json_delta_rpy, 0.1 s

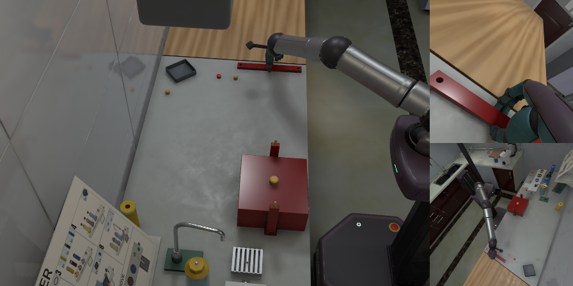R 532 -567 16, 1 0 -100, 0 -100 0, 23, tips 15 27 124, 23 65 126, 6 65 125, -10 40 61, -21 40 55. Base. Camera 596 1008 1363, 7 -64 -76, -99 -10 0

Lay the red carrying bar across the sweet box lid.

{"arm": {"position": {"x": 0.1, "y": 0.2, "z": 0.9}, "grip": 0.09, "ring": {"ring_x": 0.0, "ring_y": 0.0, "ring_z": -1.1}, "little": {"little_x": -0.5, "little_y": -0.2, "little_z": -1.6}}}
